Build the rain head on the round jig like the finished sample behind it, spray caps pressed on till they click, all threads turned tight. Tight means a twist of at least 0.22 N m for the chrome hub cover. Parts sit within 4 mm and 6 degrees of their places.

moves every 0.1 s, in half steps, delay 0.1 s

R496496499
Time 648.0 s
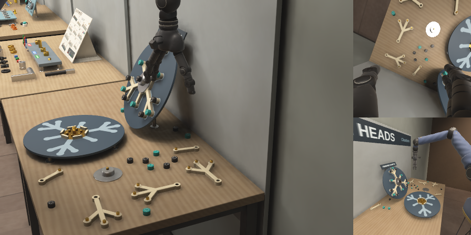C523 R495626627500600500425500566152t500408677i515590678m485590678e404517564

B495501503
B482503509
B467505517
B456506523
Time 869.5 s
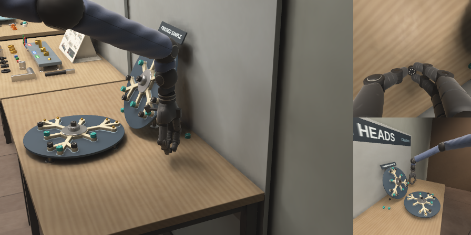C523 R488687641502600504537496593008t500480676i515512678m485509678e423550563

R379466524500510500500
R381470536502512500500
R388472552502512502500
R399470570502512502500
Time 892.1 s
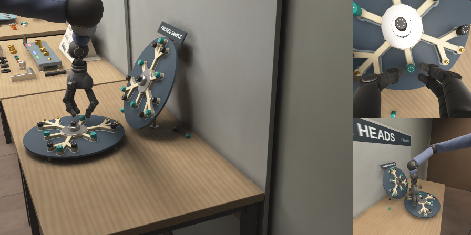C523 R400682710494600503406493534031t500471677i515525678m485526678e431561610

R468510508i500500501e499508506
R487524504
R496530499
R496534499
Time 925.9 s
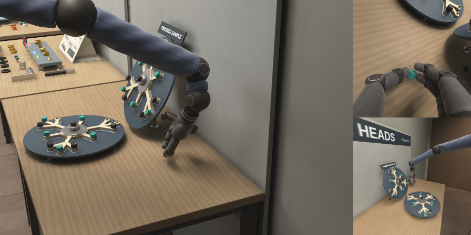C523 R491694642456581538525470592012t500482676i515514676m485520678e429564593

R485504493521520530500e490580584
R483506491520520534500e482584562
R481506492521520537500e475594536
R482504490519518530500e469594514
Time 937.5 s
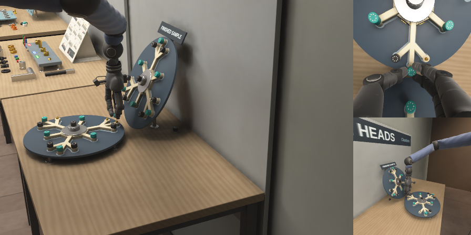C523 R438684701497600507458493591008t500479675i515509677m485511677e432551598

R496524497
R498518498
R498514498
R498508498
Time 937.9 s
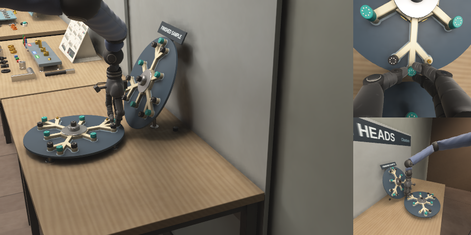C523 R438687701497600507458493590008t500479675i515508677m485511677e431553598

hold
hold
R498502500498500500500t500514495i500489496m500489496
R498498500t500499500i500499500m500499500
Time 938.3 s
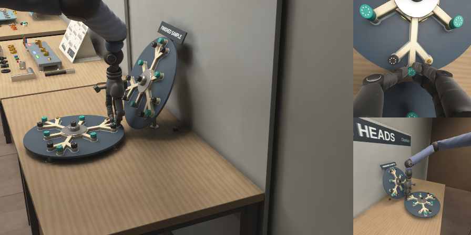C523 R438687701497600507458493590008t500479675i515509677m485511677e431553599

R496498499t500499500i500501500m500501500
R496498497t500498500i500502500m500502500
Rt500497500i500504500m500504500
Rt500493500i500512500m500512500
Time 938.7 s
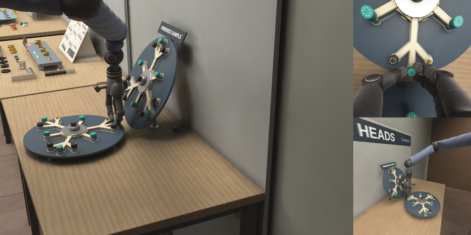C523 R438687701497600506458493591016t500475676i515512678m485515678e431553599

R496494499t500492501i500517500m500514500
R498486502t500496501i500513500m500510500
R498470502t500501501i500506501m500504501
R495458503t500504500i500501500e501484494
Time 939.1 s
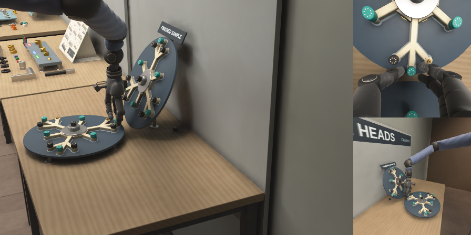C523 R438685701497600506458493591034t500470677i515526678m485526678e432553598

R486468520504500501500e502488502
R479486535507500503500i500499500m500499500
R484510528
R494526511
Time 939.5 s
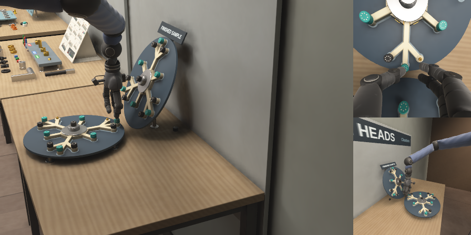C523 R436683706496599509458490590029t500474676i515526678m485526678e432552600

R496530499
R496532499
R496532499t500497503
Rt500496504
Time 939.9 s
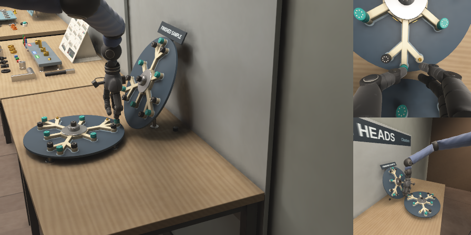C523 R436684706497600508458492591026t500477673i515526678m485526678e432553601

Rt500494505
R495530503t500493505
R495526503t500492506
R492506509t500492506
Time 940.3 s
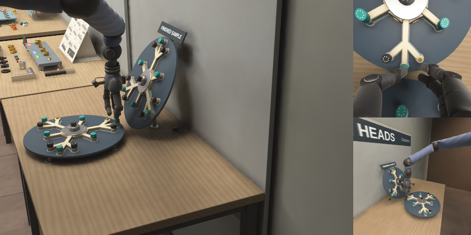C523 R436684706497600507458493591026t500476674i515526678m485526678e432553602

R490484510507498503500t500491506
R493466505
R500454490508496502500t500497501e498478457
R512460449516490503500t500503498e492478415
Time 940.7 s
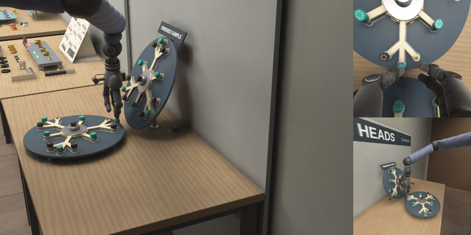C523 R436678707496599510457489590035t500468680i515525678m485526678e432550598

R525482411524484505500t500505497e481480368
R538500385527480505500t500504497
R545508382529476506500
R551512384529476506500
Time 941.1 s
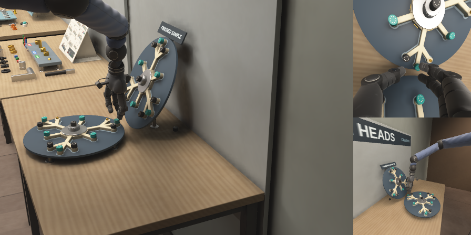C523 R443677686490596526446473579030t500473677i515525678m485526678e426547569

R558512389531476506500
R572512402534476504500
R586514413534476503500
R601514430535478501500
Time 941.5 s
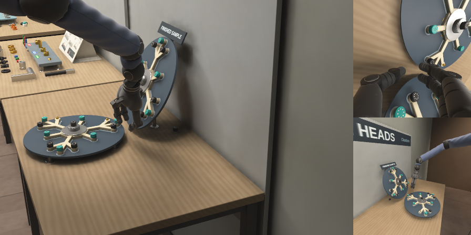C523 R460680664480586547433453557030t500473677i515525678m485526678e418545551

R610514448533480498500
R615514463533480498500e521524551
R615512475531482498500e527536572
R612508481529484495500
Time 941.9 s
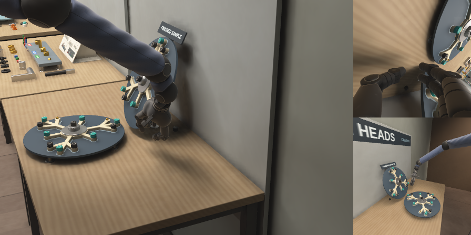C523 R482683657473574561427443537030t500473677i515525678m485526678e421549558

R600512479527486495500
R591508485525488497500
R578506495521488498500
R552506518517492497500
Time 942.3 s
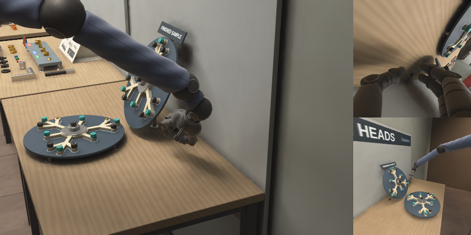C523 R502685654467563570423439518030t500473677i515525678m485526678e426563577

R512502551
R484498572
R474494581
R477496579
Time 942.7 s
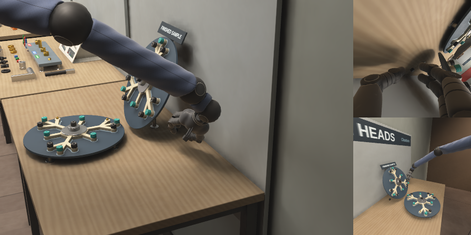C523 R503686667466560572422439514030t500473677i515525678m485526678e427566584

R478498583500500500500
R478500581
R476498583
R479496579
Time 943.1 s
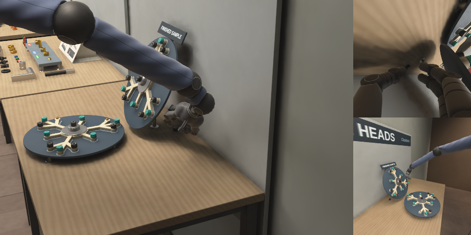C523 R499686684466560572422439514030t500473677i515525678m485526678e428567590

R479494579
R480494570
R484496550
R488496530
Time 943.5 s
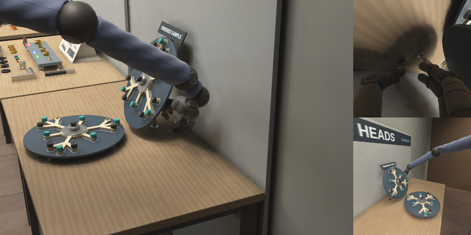C523 R496686699466560572422439514030t500473677i515525678m485526678e428569596

R494496511
R498494502
hold
hold
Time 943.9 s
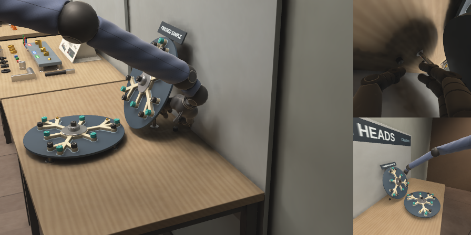C523 R496686700466560572422439514030t500473677i515525678m485526678e428569597

hold
R491504515
R484510530
R480514539
R483516535500502500500
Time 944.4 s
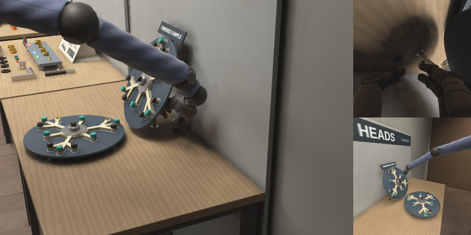C523 R494688705466560572422439514030t500473677i515525678m485526678e428571600

R487518526
R489518512
R493516505
R496512501
